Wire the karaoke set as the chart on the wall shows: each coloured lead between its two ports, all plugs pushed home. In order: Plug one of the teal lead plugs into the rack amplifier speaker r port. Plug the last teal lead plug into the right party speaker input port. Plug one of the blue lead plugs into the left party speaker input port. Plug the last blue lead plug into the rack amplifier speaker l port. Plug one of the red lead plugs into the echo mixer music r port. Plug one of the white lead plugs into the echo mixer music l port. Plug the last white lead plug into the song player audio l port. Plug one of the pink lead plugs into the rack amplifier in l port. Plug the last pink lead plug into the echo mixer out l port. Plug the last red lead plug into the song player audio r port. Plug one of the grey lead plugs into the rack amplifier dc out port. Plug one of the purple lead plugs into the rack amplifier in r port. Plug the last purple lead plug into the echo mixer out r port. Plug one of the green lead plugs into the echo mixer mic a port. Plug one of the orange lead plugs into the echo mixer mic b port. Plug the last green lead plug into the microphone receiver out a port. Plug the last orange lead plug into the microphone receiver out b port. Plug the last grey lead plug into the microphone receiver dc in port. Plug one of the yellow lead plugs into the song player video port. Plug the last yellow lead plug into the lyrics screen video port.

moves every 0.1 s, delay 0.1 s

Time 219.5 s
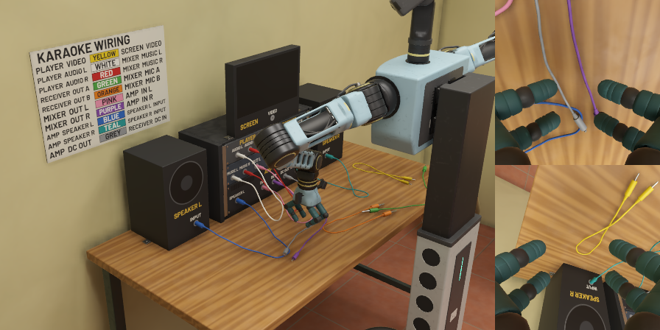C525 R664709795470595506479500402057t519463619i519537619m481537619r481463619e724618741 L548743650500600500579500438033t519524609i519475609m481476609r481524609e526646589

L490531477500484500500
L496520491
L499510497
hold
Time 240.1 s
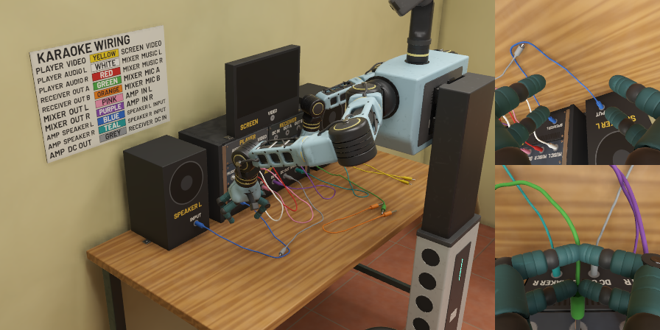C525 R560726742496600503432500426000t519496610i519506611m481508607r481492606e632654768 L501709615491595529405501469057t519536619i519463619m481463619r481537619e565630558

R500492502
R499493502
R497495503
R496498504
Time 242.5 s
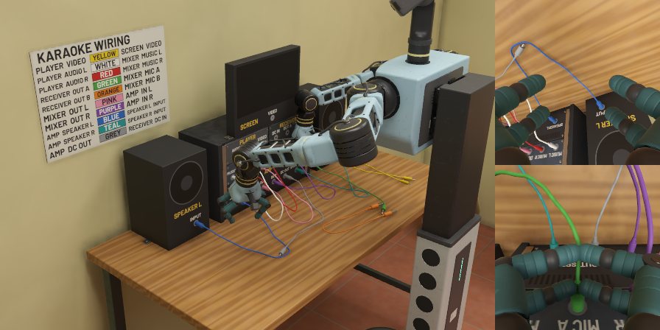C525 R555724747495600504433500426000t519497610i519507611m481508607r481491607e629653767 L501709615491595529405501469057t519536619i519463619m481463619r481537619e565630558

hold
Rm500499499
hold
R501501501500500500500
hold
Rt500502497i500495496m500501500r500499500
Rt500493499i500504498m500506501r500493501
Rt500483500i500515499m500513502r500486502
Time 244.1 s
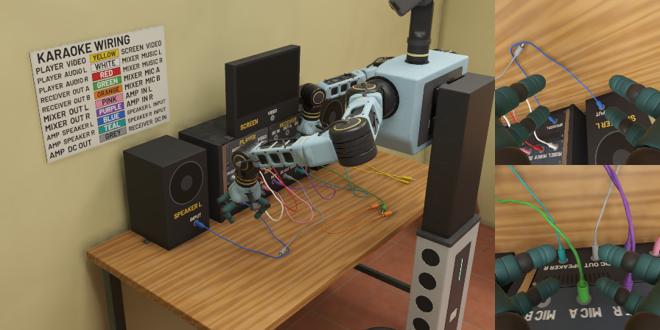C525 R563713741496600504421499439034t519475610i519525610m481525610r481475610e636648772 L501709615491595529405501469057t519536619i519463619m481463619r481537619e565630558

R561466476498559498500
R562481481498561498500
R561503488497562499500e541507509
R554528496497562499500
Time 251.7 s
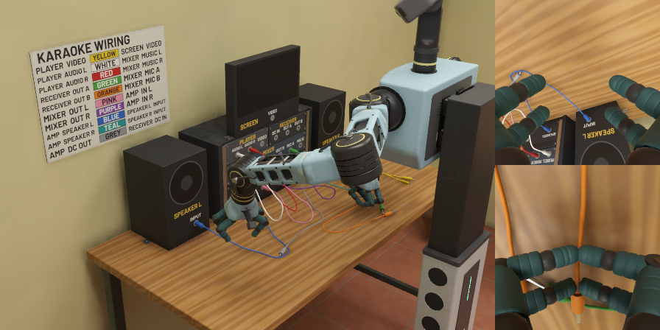C525 R606751707499600500444500583000t519495608i519507608m481508608r481492608e666668745 L499709591491595529405501469057t519536619i519463619m481463619r481537619e562630534

R470449535501452498500t500506495i500490492m500490493r500510493
R466451541502443498500t500507495i500489491m500489492r500511492e480467516
R465452544502439498500t500508493i500487489m500487490r500512490e479467514
R465453546502439499500t500509493i500486489m500486489r500514489e482467512
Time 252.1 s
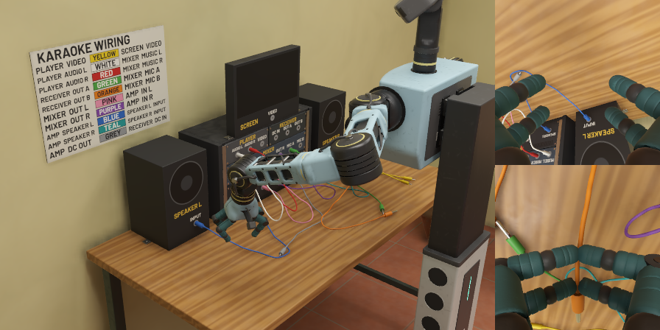C525 R596735718500600501410500543000t519495608i519507608m481508608r481492608e663659750 L499709591491595529405501469057t519536619i519463619m481463619r481537619e562630534

R466453548502438499500
R465456551502438500500
R464462552502439500500
R464483551502443501500
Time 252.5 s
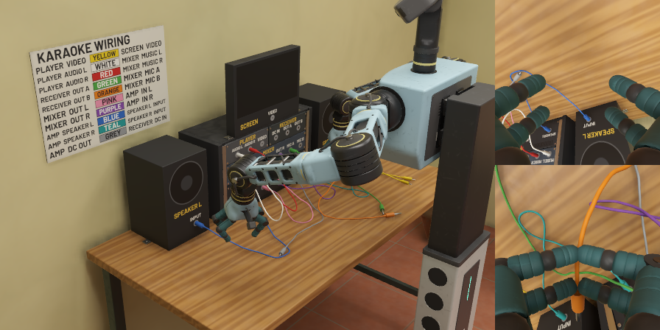C525 R585720734499600503403500474000t519495608i519507608m481508608r481492608e657649753 L499709591491595529405501469057t519536619i519463619m481463619r481537619e563630534

R466505547502450501500
R474519535502465501500
R483522523
R492516511501492501500
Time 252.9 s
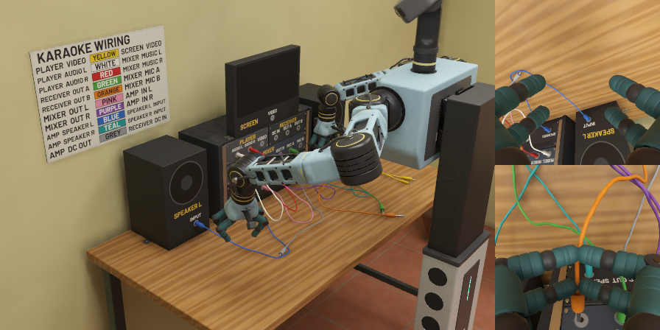C525 R574721749497600503429500430000t519495608i519507608m481508608r481492608e650647753 L499709591491595529405501469057t519536619i519463619m481463619r481537619e563630534

hold
hold
Rt500507495i500490492m500490492r500510492
Rt500504497i500494496m500494496r500506496
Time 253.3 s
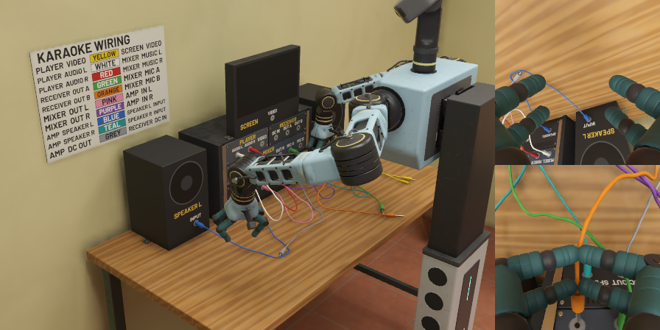C525 R572724751496600503432500427000t519495608i519507608m481508608r481492608e648648752 L499709591491595529405501469057t519536619i519463619m481463619r481537619e563630534

hold
R501501501
R499501503501500501500
R498501504502500502500t500504497
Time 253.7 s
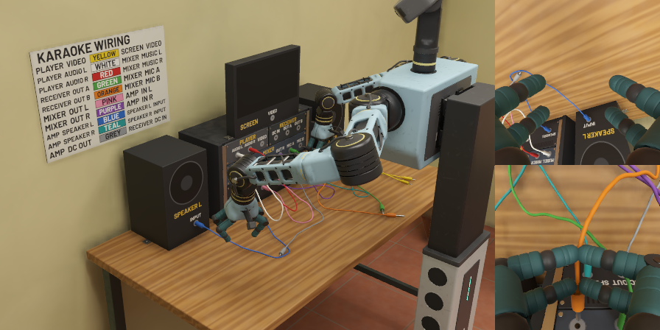C525 R572724751496600504432500427000t519494608i519507608m481508609r481491608e648648752 L499709591491595529405501469057t519536619i519463619m481463619r481537619e563630534

R497501505502501502500
R497501505502501502500
R496500505
R496499505
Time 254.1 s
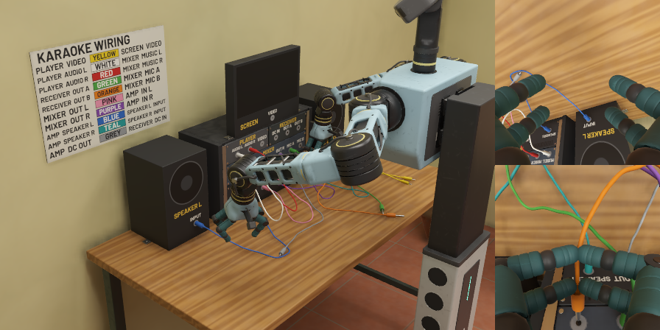C525 R571724753494600506431500427000t519494608i519507608m481508609r481491608e648649752 L499709591491595529405501469057t519536619i519463619m481463619r481537619e563630534

R496498505
R496498505
R496498505
R496499505
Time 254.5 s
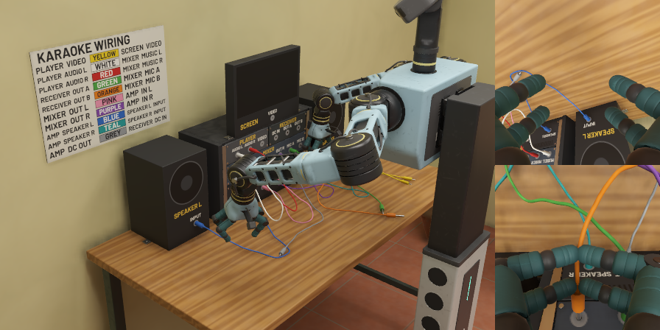C525 R569724754494600506431500427000t519494608i519507608m481508609r481491608e646649752 L499709591491595529405501469057t519536619i519463619m481463619r481537619e563630534

R496499505
R495500506t500505497i500493495m500493495r500507495
R494500507t500506496i500491493m500491493r500509493
R494500507t500507495i500490492m500489492r500510492
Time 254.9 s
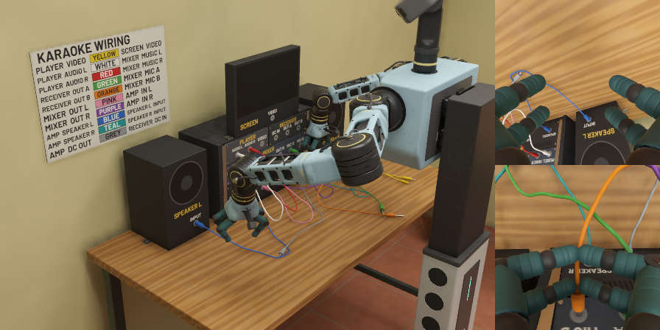C525 R567724756494600506431501427000t519495608i519507608m481508609r481491608e644649751 L499709591491595529405501469057t519536619i519463619m481463619r481537619e562630534

R495499506t500508494i500488491m500488490r500512491e493497499
R494499507t500509493i500487489m500487489r500513489
R493500508i500486488m500486488r500514488
R492500509r500514489
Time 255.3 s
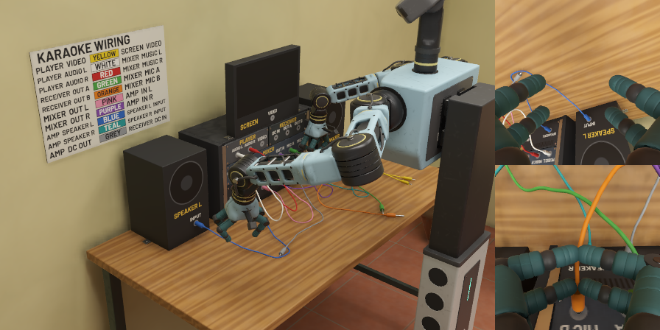C525 R567724756494600506432501427000t519495608i519507608m481508608r481492608e643649751 L499709590491595529405500469057t519536619i519463619m481463619r481537619e562630534

R491500510
R491500509
R492500509
hold
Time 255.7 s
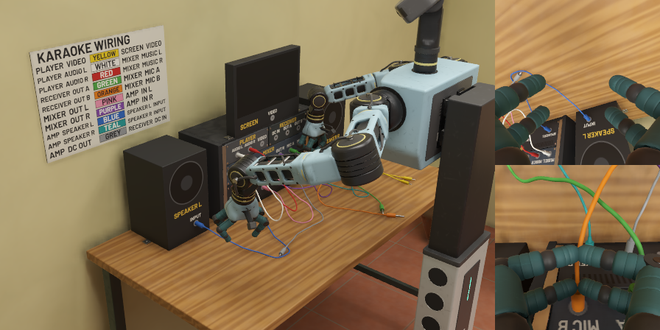C525 R565724758494600506432501427000t519495608i519507608m481508608r481492608e641649750 L499709590491595529405500469057t519536619i519463619m481463619r481537619e562630534

R494500508
R495500507
R497500505
R499500503
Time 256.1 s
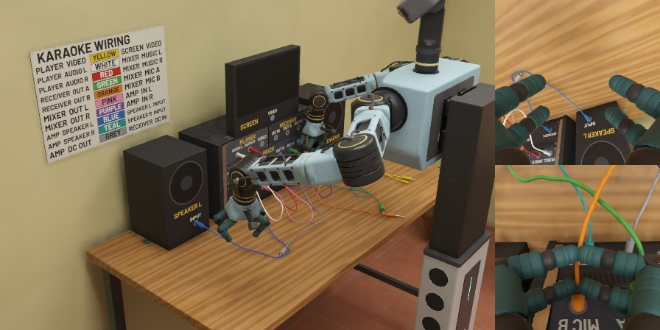C525 R565724758494600507432501427000t519495608i519507608m481508608r481492608e641649750 L499709590491595529405500469057t519536619i519463619m481463619r481537619e562630534

R500500502
R501500501
hold
hold
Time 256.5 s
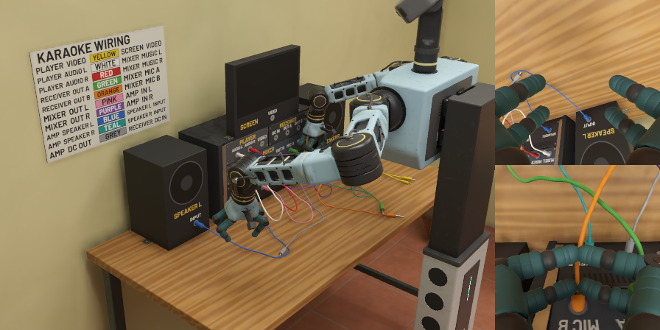C525 R565724758494600507432501427000t519495608i519507608m481508608r481492608e642649751 L499709590491595529405501469057t519536619i519463619m481463619r481537619e562630534

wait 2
R499500502t500503496i500492493m500492493r500508493
Rt500491500i500506499m500505499r500495499
R500499502t500484501i500517501m500516501r500484501
R503494499t500481502i500520502m500518502r500482502
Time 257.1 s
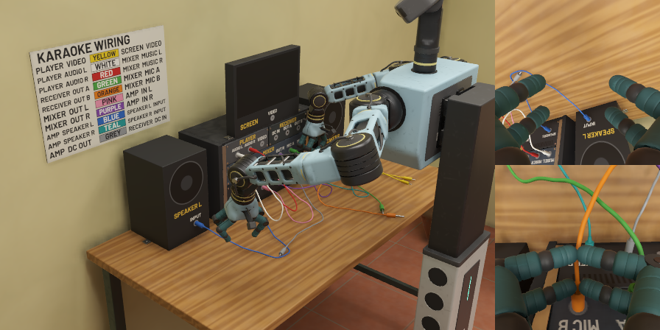C525 R565724758494600506431501427002t519491608i519508607m481510608r481490607e642649751 L499709591491595529405501469057t519536619i519463619m481463619r481537619e562630534

R510488493499498500500m500517502r500484502
R524482483499492500500i500507501m500508501r500493501
R538482474499482499500t500498500m500502500
R549497469499466499500e542492509
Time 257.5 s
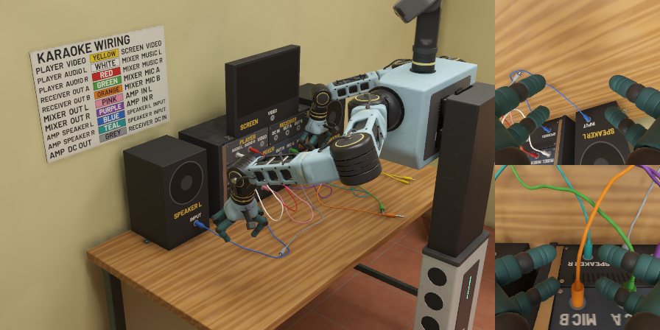C525 R570719754493600506437500422035t519475610i519525610m481525610r481475609e649646753 L499709591491595529405501469057t519536619i519463619m481463619r481537619e563630534

R555516467499452498500e543496506
R556532468498443497500
R555539469498439497500
R554540468499438497500
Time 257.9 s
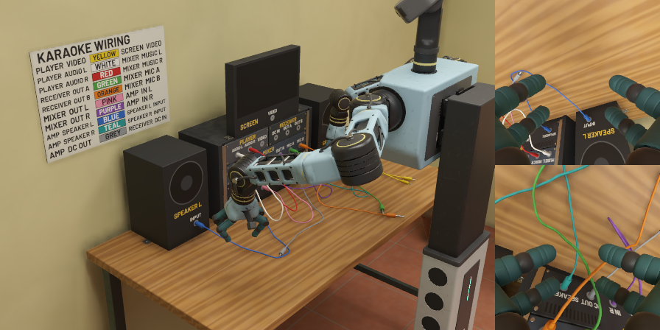C525 R587727744494600501491501400035t519475610i519526610m481525610r481475609e662646754 L499709591491595529405501469057t519536619i519463619m481463619r481537619e563630534

R554536467499437497500
R554530465500437497500
R555524463500437497500
R554518461501438498500e523497497
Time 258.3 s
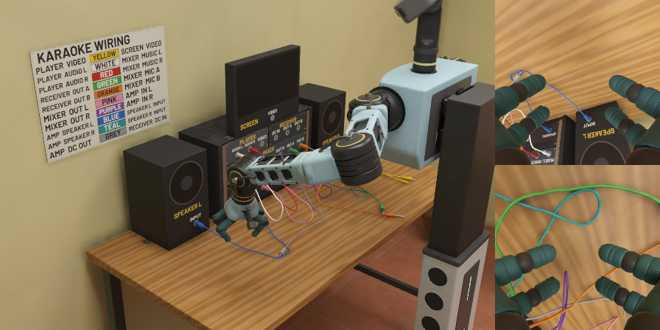C525 R603737734497600498552500414035t519475610i519526610m481525610r481475609e669648753 L499709591491595529405501469057t519536619i519463619m481463619r481537619e563630534

R552517460501439498500
R546523463501444499500
R537532469501451499500
R524533479501467499500
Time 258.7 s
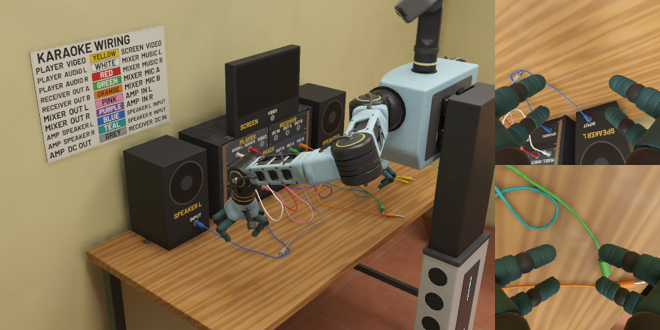C525 R620745720500600499596500472035t519475610i519526610m481525610r481475609e676648752 L499709591491595529405501469057t519536619i519463619m481463619r481537619e562630534

R513529489500482500500
R505518496500493500500
R502509499
hold
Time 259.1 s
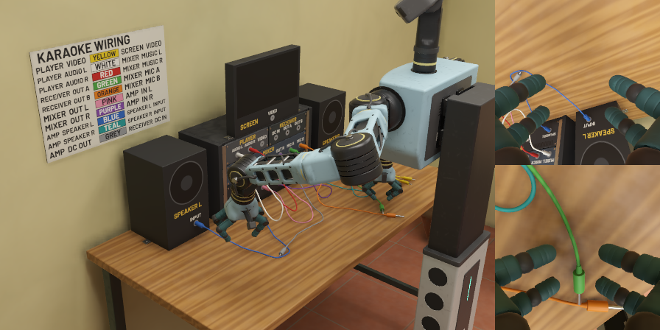C525 R623752717500600499599500488035t519475610i519526610m481525610r481475609e675652751 L499709591491595529405501469057t519536619i519463619m481463619r481537619e562630534

hold
hold
R501504500t500504499i500496499m500495499r500505499
R502509499501500500500
R502513499t500505500m500495500r500505500
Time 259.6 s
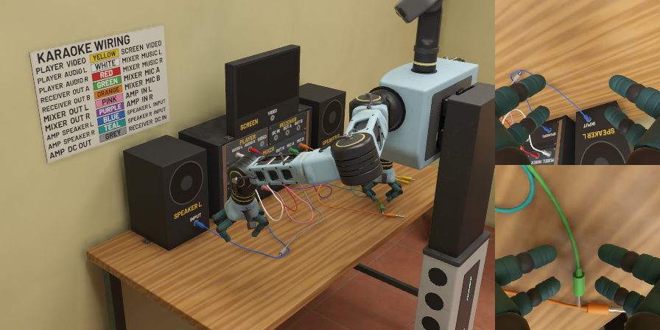C525 R623753717500600499599500488032t519476609i519524610m481524609r481476609e674652751 L499709591491595529405501469057t519536619i519463619m481463619r481537619e562630534

R502515498502499501500t500505500i500495500m500495500r500505500
R502514499t500505500i500495500m500495500r500505500
R502512499t500505500i500495500m500495500r500505500
R501509500t500505500i500495500m500495500r500505500
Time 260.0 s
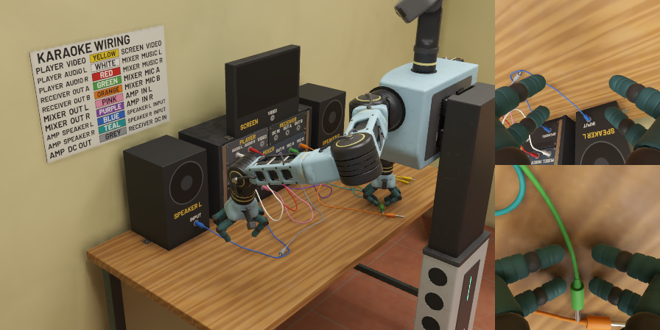C525 R624759717500600501599500489019t519483609i519518609m481517609r481483609e672655750 L499709591491595529405501469057t519536619i519463619m481463619r481537619e562630534

R501506500t500505500i500495500m500495500r500505500
Rt500505500i500495500r500504500
Rt500505501i500496501m500496501r500504501
Rt500504501i500496501m500496501r500504501
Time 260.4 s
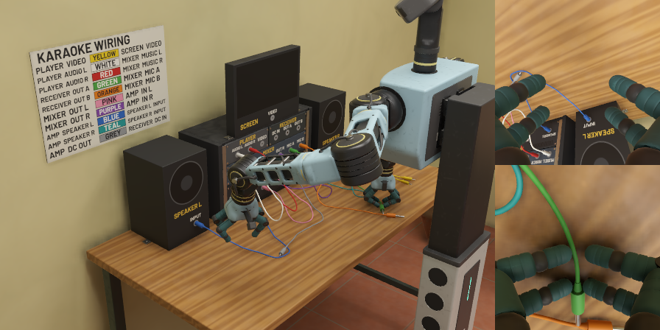C525 R623759717500600501599501489008t519489608i519513608m481513608r481488608e672655750 L499709590491595529405501469057t519536619i519463619m481463619r481537619e562630534

Rt500504501i500496501m500502501r500504501
Rt500504501i500496501r500498501
Rt500504501i500496501
Rt500504501i500496501
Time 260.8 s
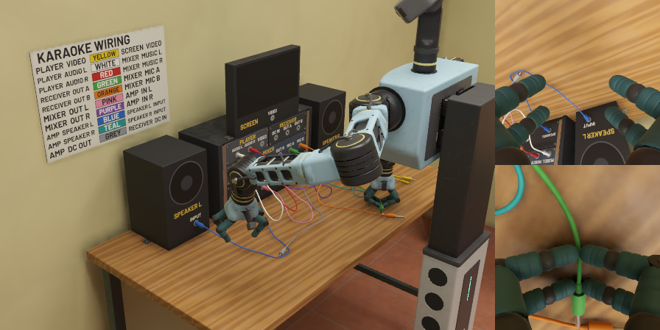C525 R623759717499600501599501489000t519494608i519509608m481512608r481490608e672656750 L499709590491595529405501469057t519536619i519463619m481463619r481537619e562630534

Rt500499500i500500501m500501501r500499501
Rt500503497i500495496m500494497r500506497
Rt500507494i500489492m500489493r500512493
R502500501t500509493i500486489m500486490r500515490
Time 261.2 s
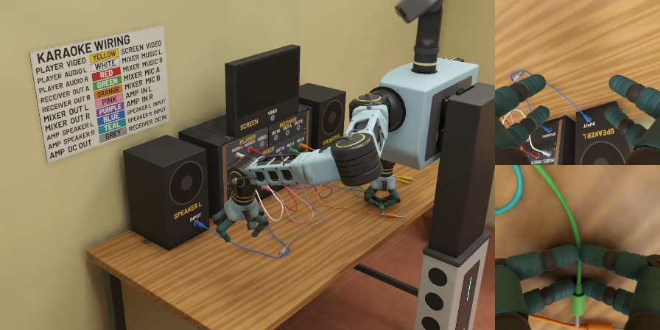C525 R623759717500600502599501489000t519494608i519508608m481511607r481491607e672656750 L499709590491595529405501469057t519536619i519463619m481463619r481537619e562630534

R502494501m500488492r500512491
R501486501
R499477501500502500500t500506497i500491494m500492495r500508495
R489464506500509500500t500503499i500495497m500496498r500504498
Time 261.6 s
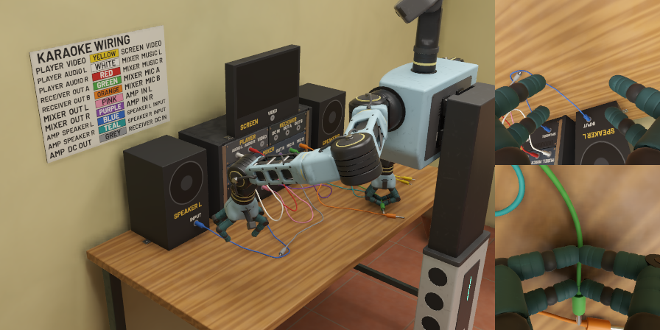C525 R623756717500600501599500488000t519495607i519507607m481510607r481493607e673654751 L499709591491595529405501469057t519536619i519463619m481463619r481537619e562630534

R477454513499520500500t500504498i500494496m500495497r500505497
R463450521499535500500t500505496i500492494m500493495r500507495
R453451526498548500500t500506496i500490493m500491494r500509494e486484507
R446454528498556501500t500507495i500489492m500490493r500510493
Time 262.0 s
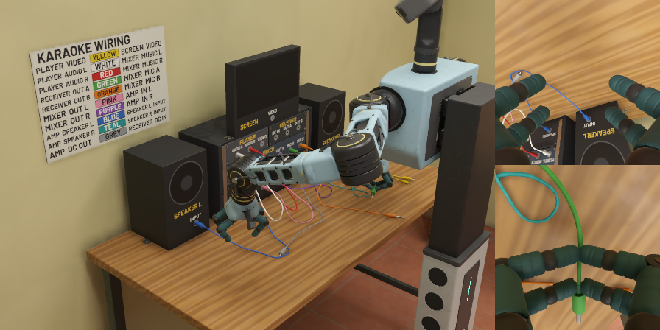C525 R613741723500600501590500457000t519495608i519507608m481510607r481492607e673648752 L499709591491595529405501469057t519536619i519463619m481463619r481537619e562630534

R442455528498560501500t500508494i500488490m500489491r500511491
R441454526499561502500t500509493i500486489m500487490r500512490
R441452522499562502500
R442448515499562502500
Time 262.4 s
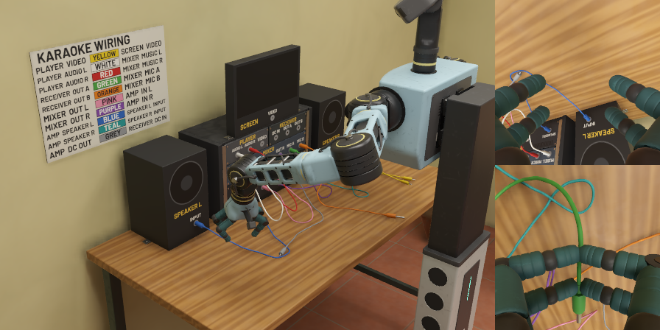C525 R596728731499600500549500413000t519496608i519507608m481509607r481493607e666646754 L499709591491595529405501469057t519536619i519463619m481463619r481537619e562630534

R443442508499562502500e461487501
R445437500500561503500
R446437495501560502500
R446456497501556502500
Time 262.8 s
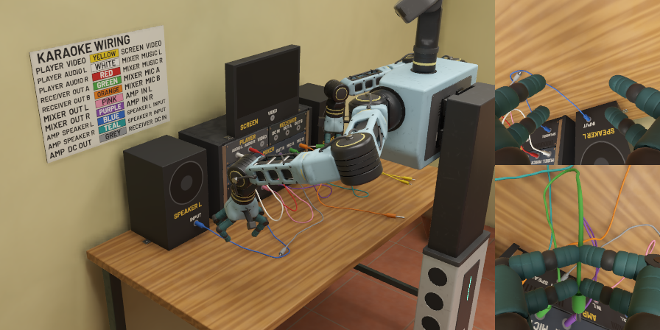C525 R577709734497600501481500402000t519496608i519507608m481509607r481493607e654643754 L499709591491595529405500469057t519536619i519463619m481463619r481537619e563630534

R448480502501549502500
R460502507500534502500
R475514509500519502500
R489514507
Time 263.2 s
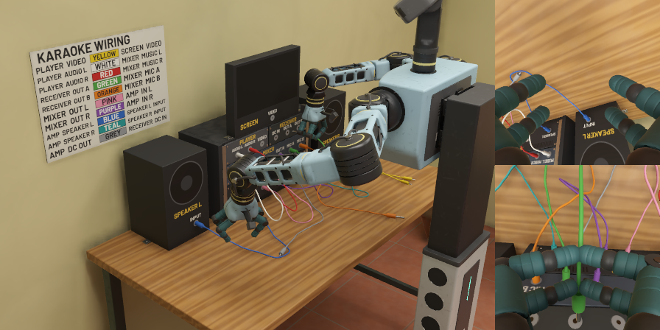C525 R561702735497600503435500424000t519496608i519507608m481509607r481493607e638641751 L498709591491595529405501469057t519536619i519463619m481463619r481537619e563630534

hold
hold
R502501500501500500500t500506496i500490493m500491494r500509494
Rt500504498i500494496m500496497r500505497
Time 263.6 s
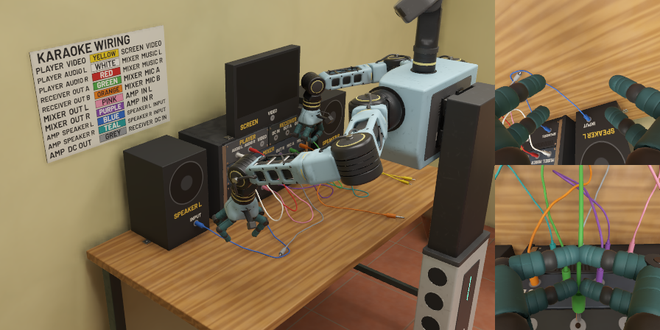C525 R559705736496600503432499427000t519496608i519507608m481509607r481493607e636643750 L499709591491595529405501469057t519536619i519463619m481463619r481537619e563630534

R501500500
hold
Rm500494496
hold
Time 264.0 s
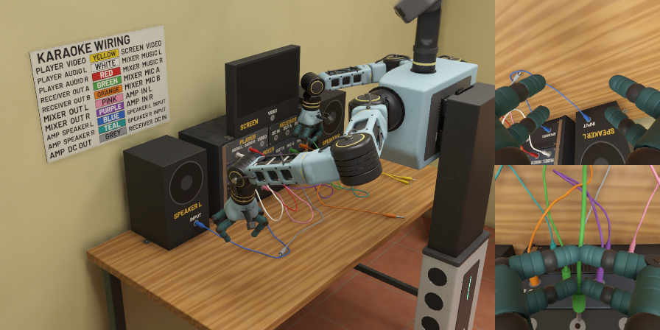C525 R559705736496600504432500427000t519495609i519507609m481510608r481492608e636643750 L499709591491595529405501469057t519536619i519463619m481463619r481537619e563630534

Ri500493495
hold
R500500502500500501500
R499500504501500502500
R498500505
R498500506502499502500
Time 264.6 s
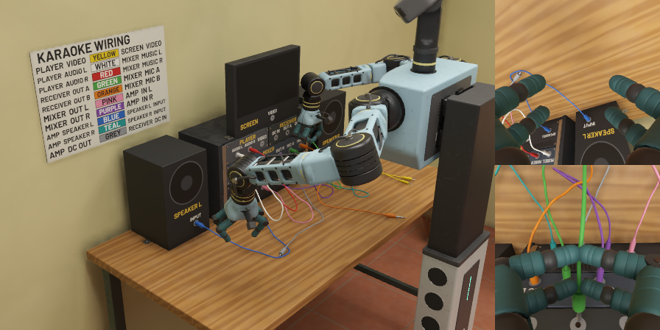C525 R558705737495600504432500427000t519495609i519507609m481510608r481492608e636643750 L499709591491595529405501469057t519536619i519463619m481463619r481537619e563630534

R497500506
R496499505
R496498505
R496498505
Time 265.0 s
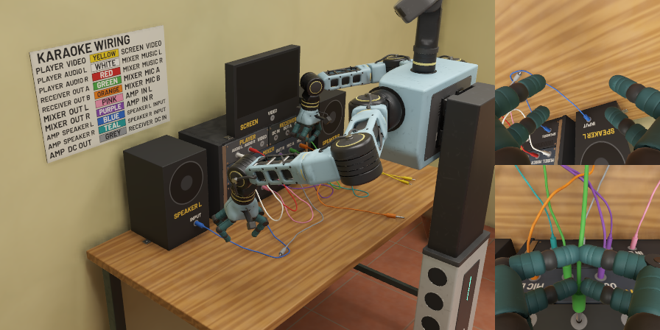C525 R557705739494600506433500426000t519495609i519507609m481510608r481492608e635643750 L499709591491595529405501469057t519536619i519463619m481463619r481537619e563630534

R496498505
R496499505e496495499
R496499505e494497498
R496499505e495498498
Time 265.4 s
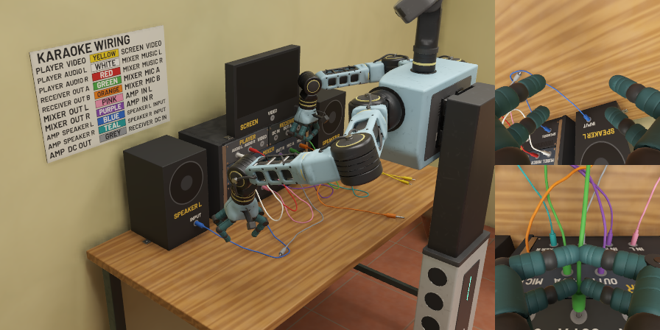C525 R555705740494600506433500426000t519495609i519507609m481510608r481492608e634642749 L499709591491595529405501469057t519536619i519463619m481463619r481537619e563630534

R495499506t500505496i500492494m500493495r500507495e496498498
R494500507t500506495i500490493m500491494r500509494e496498498
R494500507t500507494i500489491m500490492r500510492e493500497
R495499506t500508493i500487489m500488491r500511490
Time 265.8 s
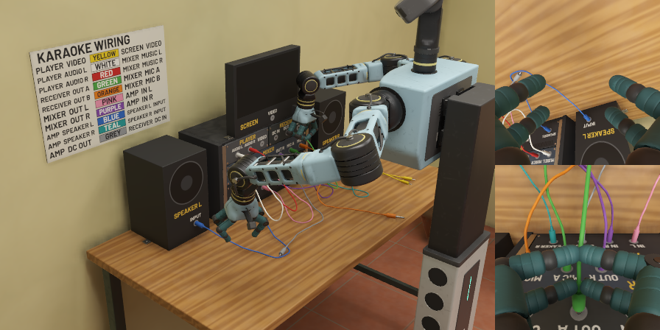C525 R553705742494600506433500426000t519496608i519507609m481510608r481493608e633642749 L499709591491595529405501469057t519536619i519463619m481463619r481537619e563630534

R494499507t500509492i500486488m500487489r500513489
R493500509m500487490
R491500510
R491500510
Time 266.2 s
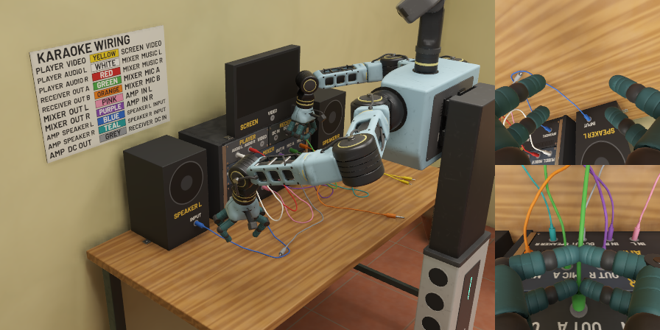C525 R552705743494600506433500426000t519496608i519507608m481509607r481493608e631642748 L499709590491595529405500469057t519536619i519463619m481463619r481537619e562630534

R492500509
R494499508
R494499508
hold
